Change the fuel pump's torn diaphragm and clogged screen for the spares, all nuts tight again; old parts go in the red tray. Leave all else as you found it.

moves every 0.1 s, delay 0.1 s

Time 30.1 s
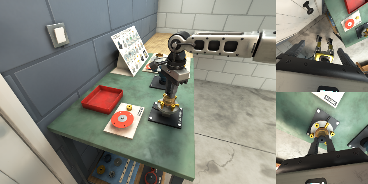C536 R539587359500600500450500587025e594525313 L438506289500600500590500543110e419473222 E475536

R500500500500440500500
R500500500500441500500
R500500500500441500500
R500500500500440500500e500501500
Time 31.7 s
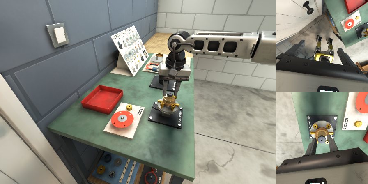C536 R539587359500600500402500520036e594526314 L438506289500600500591500543110e419473223 E475536

R500500500500560500500
R499500500500560500500e500496499
R499500500500560500500
R500499500501560500500
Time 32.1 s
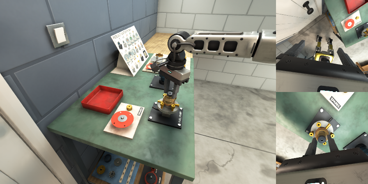C536 R539587359500600500454500589036e594525314 L438506289500600500590500543110e419473222 E475536

R500500500501559500500
R500500500500559500500e500496499
R500500500500560501500
R500500500500560500500
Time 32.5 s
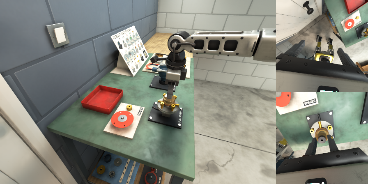C536 R539587359500600500540500592036e594524313 L438506289500600500590500543110e419473222 E475536

R500500500500560500500
R500500500500560500500e499496500
R500500500500560500500
R500500500500551500485
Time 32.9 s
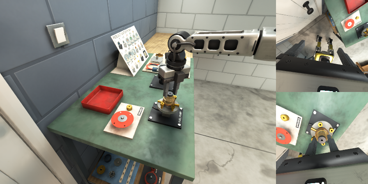C536 R539587359500600500597500526036e594523313 L438506289500600500591500543110e419473222 E475536

R500500500500510500500
R500500500500466500500e499498500
R500500500500445500500
R500500500500440500500
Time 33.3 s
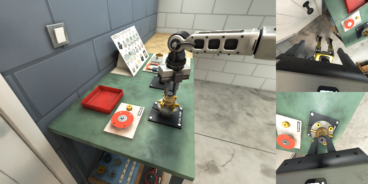C536 R539587359500600500595500530025e594522313 L438506289500600500590500543110e419473222 E475536

R500499500500440500500
R500499500500440500500
R500499500500440500500e500500500
R501499500500440500500
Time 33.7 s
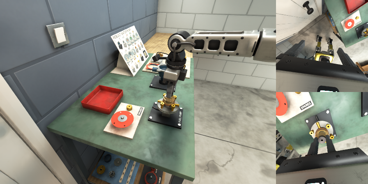C536 R539587359500600500536500593025e594524313 L438506289500600500591500543110e419473222 E475536

R501499500500440500500
R500498500500440500500
R500498500500440500500e500500500
R500498500500440500500
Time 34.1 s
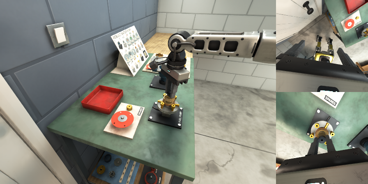C536 R539587358500600500460500592025e595525313 L438506289500600500591500543110e419473222 E475536

R500498500500441500500
R500498500500441500500
R500498500500440500500e500500500
R500498500500440500500
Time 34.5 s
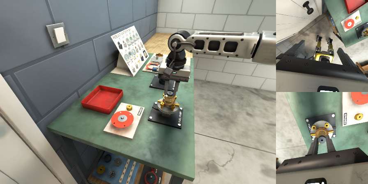C536 R539587359500600500401500516025e595526313 L438506289500600500591500543110e419473222 E475536

R500499500500440500500
R501500500500444500500e500500500
R500501500500465500500
R500500500500487500500
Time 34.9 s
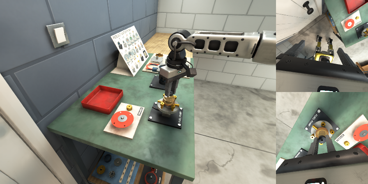C536 R539586359500600500422500438025e595526313 L438506289500600500590500543110e419473222 E475536

hold
hold
R500492500
R499484501500502500500
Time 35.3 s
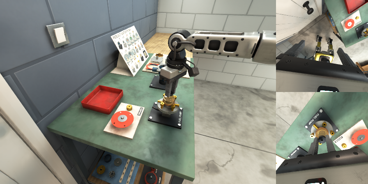C536 R539586359500600500425500434025e595526313 L438506289500600500590500543110e419473222 E475536

R493483507500512500500
R486487514500523500500
R480493520500532499500
R476498523500538500500
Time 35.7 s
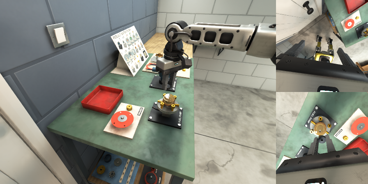C536 R535580363500600500411500454025e591523315 L438506289500600500590500543110e419473222 E475536

R475500524501541500500e467495514
R475500524501542500500e466496512
R475502524501542500500e464499511
R475505525500541500500e461501509
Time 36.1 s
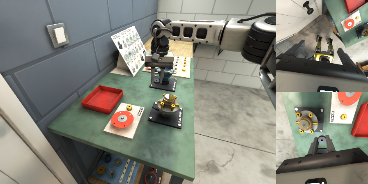C536 R525580372500600500400500506025e577522321 L438506289500600500591500543110e419473222 E475536

R477513523500538500500
R480523519501533500500
R488533513501521500500
R495539507501510500500
